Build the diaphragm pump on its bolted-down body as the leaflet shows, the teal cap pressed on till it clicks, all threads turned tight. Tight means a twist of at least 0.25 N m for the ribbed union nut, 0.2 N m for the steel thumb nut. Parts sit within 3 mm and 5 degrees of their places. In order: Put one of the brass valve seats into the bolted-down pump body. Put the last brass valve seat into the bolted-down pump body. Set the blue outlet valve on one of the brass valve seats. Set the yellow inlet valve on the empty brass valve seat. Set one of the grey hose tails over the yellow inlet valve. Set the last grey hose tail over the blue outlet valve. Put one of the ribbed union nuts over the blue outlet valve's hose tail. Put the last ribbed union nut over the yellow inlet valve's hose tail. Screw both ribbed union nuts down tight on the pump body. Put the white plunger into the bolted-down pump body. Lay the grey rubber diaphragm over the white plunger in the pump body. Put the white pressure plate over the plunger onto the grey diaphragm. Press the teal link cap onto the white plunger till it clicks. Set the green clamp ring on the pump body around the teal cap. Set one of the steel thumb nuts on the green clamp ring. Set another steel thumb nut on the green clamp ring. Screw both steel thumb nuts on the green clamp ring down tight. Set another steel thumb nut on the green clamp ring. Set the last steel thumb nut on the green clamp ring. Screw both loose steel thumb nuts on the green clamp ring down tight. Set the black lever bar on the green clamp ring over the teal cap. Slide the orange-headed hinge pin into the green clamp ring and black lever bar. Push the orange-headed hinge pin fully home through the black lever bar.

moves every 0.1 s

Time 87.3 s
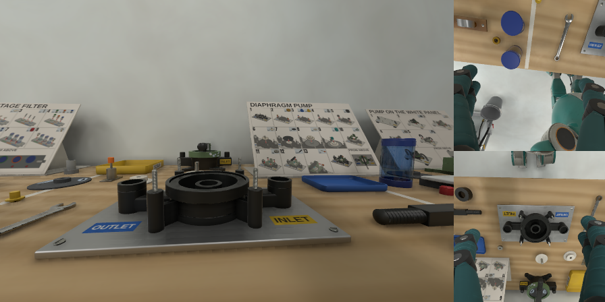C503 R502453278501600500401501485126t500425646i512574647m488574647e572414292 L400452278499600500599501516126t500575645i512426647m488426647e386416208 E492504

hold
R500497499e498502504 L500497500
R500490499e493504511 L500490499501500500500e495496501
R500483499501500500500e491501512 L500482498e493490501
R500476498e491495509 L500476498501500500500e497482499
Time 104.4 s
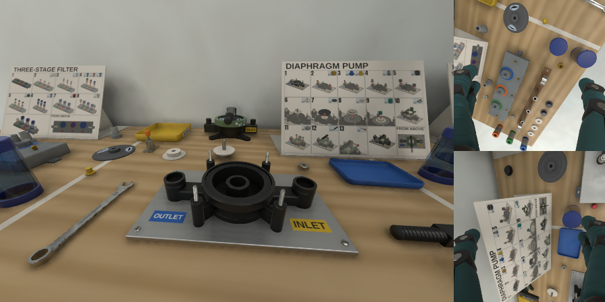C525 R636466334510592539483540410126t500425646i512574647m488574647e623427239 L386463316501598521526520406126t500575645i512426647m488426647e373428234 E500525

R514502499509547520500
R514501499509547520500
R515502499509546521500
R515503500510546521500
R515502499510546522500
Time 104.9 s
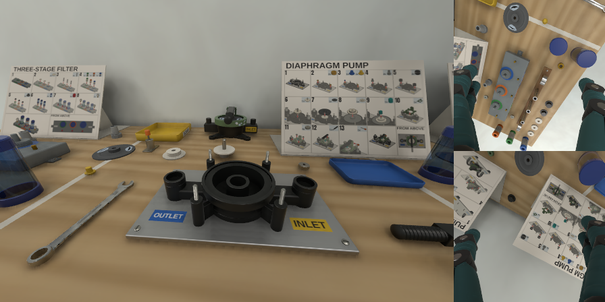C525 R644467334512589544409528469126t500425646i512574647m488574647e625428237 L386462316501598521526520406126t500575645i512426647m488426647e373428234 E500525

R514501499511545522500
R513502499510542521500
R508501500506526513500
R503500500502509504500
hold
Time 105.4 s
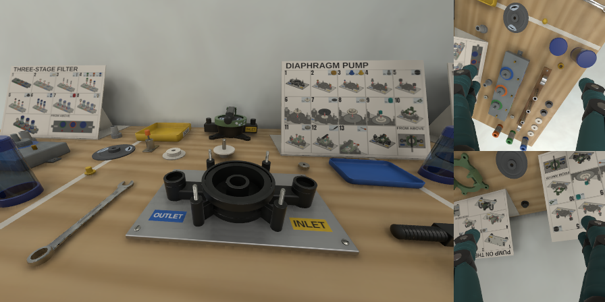C525 R650468334514587548404501528126t500425646i512574647m488574647e626429235 L386462316501598521526520406126t500575645i512426647m488426647e373428234 E500525

hold
L493501497498479495500
L487502494497457491500e499499497
L484502494497450490500e499498495
L484501494497450491500e499499495
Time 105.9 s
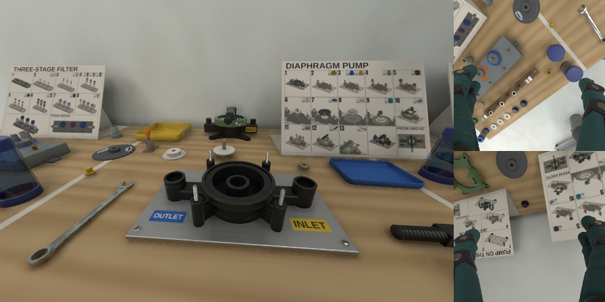C525 R649468334514587548404501528126t500425646i512574647m488574647e626429235 L381463314501598518571512431126t500575645i512426647m488426647e373428232 E500525

L484503493497449491500e498501497
L484503493497448492500e498501497
L484501493497449492500
L484501493497449492500
L484503494497449493500
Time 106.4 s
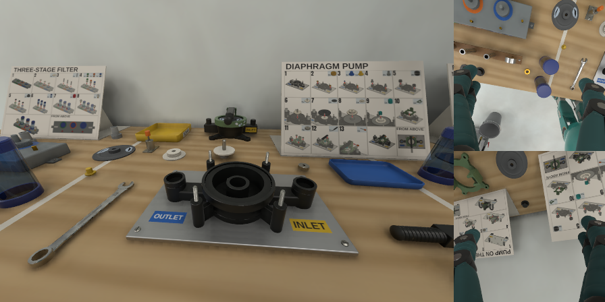C525 R649468334514587548404501528126t500425646i512574647m488574647e626429235 L373464310501599514598496520126t500575645i512426647m488426647e372429231 E500525

L484502494497449494500
L484502494497449494500
R500500500 L485502493497449495500e500499498
L485502493497449495500e501496499
L484501493497448495500
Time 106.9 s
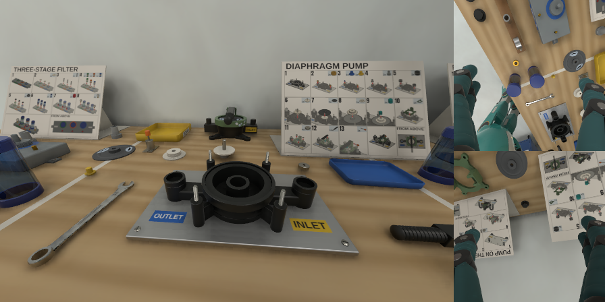C525 R649468334514587548404501528126t500425646i512574647m488574647e626429235 L364466306501600509537491593126t500575645i512426647m488426647e371429230 E500525

L484502494497448496500
L484503494497448497500
L484502493497449497500
L484501493497449497500
L484502494497449498500
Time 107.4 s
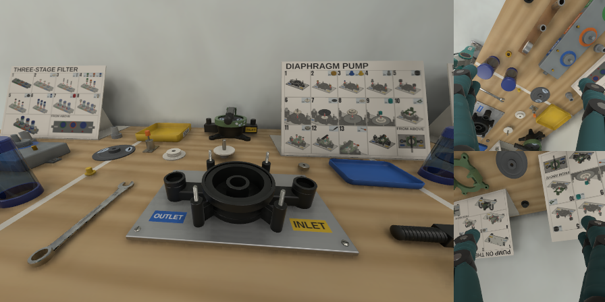C525 R649468334514587548404501528126t500425646i512574647m488574647e626429235 L355467302501600504442497582126t500575645i512426647m488426647e371430230 E500525

L485502494497449499500e502497502
L485502493497448499500e502497501
L486502494498452499500e501498503
L490502496498470500500
hold
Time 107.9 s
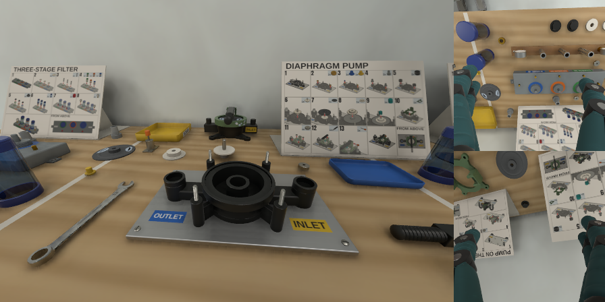C525 R649468334514587548404501528126t500425646i512574647m488574647e626429235 L348467298501600500401501511126t500575645i512426647m488426647e372429231 E500525

hold
L500500500500500500500
hold
B500502500
B500506499
B501510498
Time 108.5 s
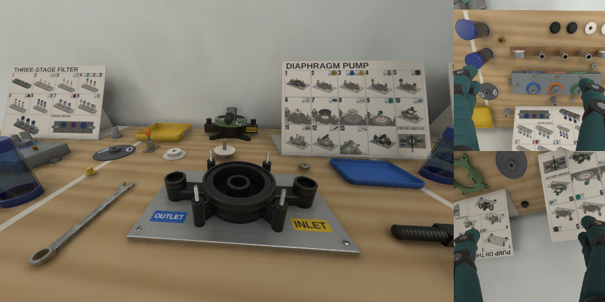C525 R650468334514587548404501528126t500425646i512574647m488574647e626429235 L348467298500600500401500510126t500575645i512426647m488426647e372429231 E500525

B501514498
B501518498
B502521497
B502525496
B502528496
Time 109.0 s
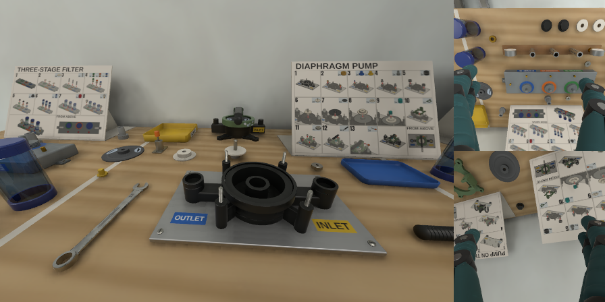C525 R649468334514587548404501528126t500425646i512574647m488574647e626429235 L348467298500600500401500510126t500575645i512426647m488426647e372429231 E500525

B502530496
L499501500 B503532496
B503534495
B503536495
B503537495
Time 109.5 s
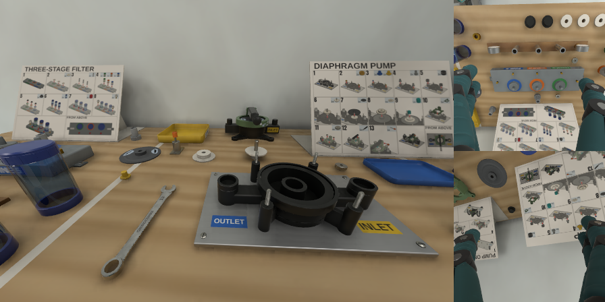C525 R649468334514587548404501528126t500425646i512574647m488574647e626429235 L348467298500600500401500510126t500575645i512426647m488426647e372429231 E500525

B503538495
B503537495
B502537495
B502537495
B503536495
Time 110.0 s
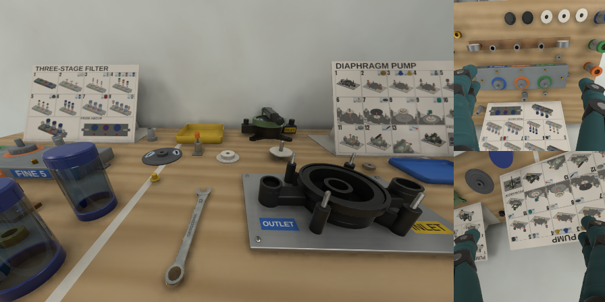C525 R649468334514587548404501528126t500425646i512574647m488574647e626429235 L348467298501600500401501510126t500575645i512426647m488426647e372429231 E500525

B503533495
B503532495
B502529496
B502526496
B502523497
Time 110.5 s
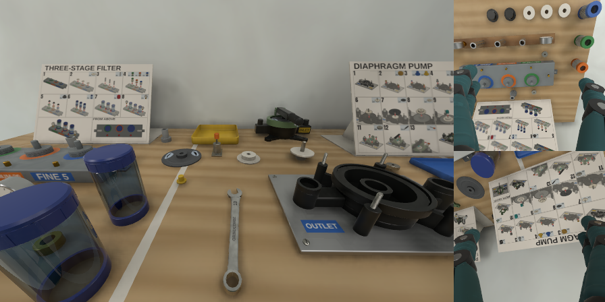C525 R649468334515587548404501528126t500425646i512574647m488574647e626429235 L348468298501600500401501510126t500575645i512426647m488426647e372429231 E500525

B501520497
B501516498
B501513498
B501509499
B500505499
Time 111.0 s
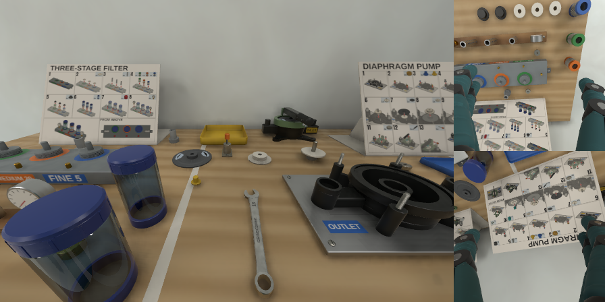C525 R649468334515587548404501528126t500425646i512574647m488574647e626429235 L348468298501600500401501510126t500575645i512426647m488426647e372429231 E500525

hold
hold
hold
hold
hold
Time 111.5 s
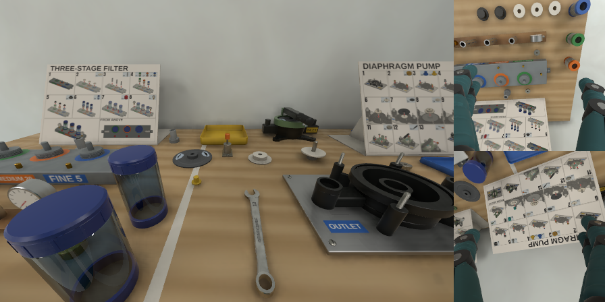C525 R649468334514587548404501528126t500425646i512574647m488574647e626429235 L348468298501600500401501510126t500575645i512426647m488426647e372429231 E500525

hold
hold
R487506495496491496500 L516506500500509500500t500496500i500504500m500504500
R472512491492481492500e505505495 L533514500500518500500t500488500i500512500m500512500
R461515487489474489500 L545519499500525500500t500488500i500512500m500512500
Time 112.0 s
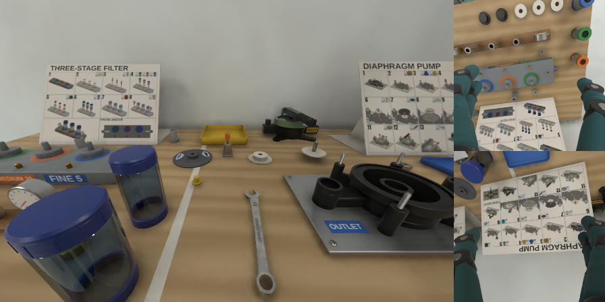C525 R643470332513588545401508513126t500425646i512574647m488574647e627430233 L355471299500600500403500524123t500571646i512431647m488431647e370430228 E500525

R456518484487469488500 L552520500500529500500t500490500i500511500m500511500
R452520484486466489500 L556522500500531500500t500493500i500511500m500511500
R452520484486466490500 L556523500500531499500t500494500i500511500m500511500
R451520484486465491500 L557524500500531499500t500494500i500511500m500511500
R451520484487464493500e494494508 L556523500500531499500t500494500i500511500m500511500e505495509
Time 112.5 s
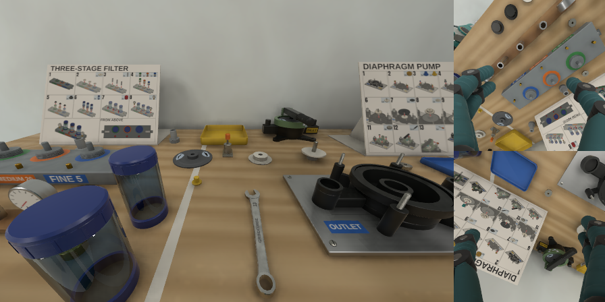C525 R618481322509595529417524449126t500425646i512574647m488574647e627431233 L385483299499600500431499573092t500557646i512448647m488448647e369432227 E500525

R451520483487464494500 L556523500500531499500t500493500i500511500m500511500e508492513
R452519484488464495500 L555522500500531499500t500492500i500511500m500511500e510491517
R451520484488463497500 L554522500500530499500t500491500i500512500m500512500
R451520484489464498500 L551521500500528499500t500491500i500512500m500512500
R453521484490465499500 L542518499500524499500t500491500i500510500m500510500
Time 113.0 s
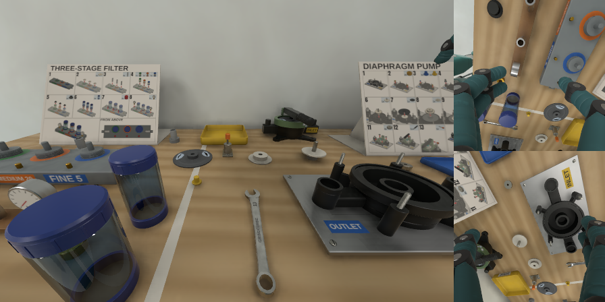C525 R591492312504599511473512405126t500425646i512574647m488574647e623427240 L415495300499600500483500598065t500546646i512464647m488464647e375427237 E500525

R457518486491467500500 L531513500500518499500t500492500i500505500m500505500
R464515487492472501500 L517507500500510499500t500490500i500503500m500503500
R472511490494479501500e490497514 Lt500496500
R485506495497489501500e494497507 L500500500t500494499i500507499m500507499
Li500501500m500501500
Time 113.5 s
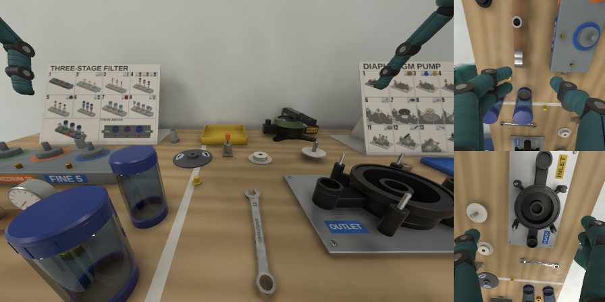C525 R574499306501600500518500402126t500425646i512574647m488574647e617426248 L423499300500600500500500600048t500536646i512471647m488471647e378427242 E500525

Lt500494500
Lt500492499i500504499m500504499
Lt500497500i500499500m500499500
hold
B499498500
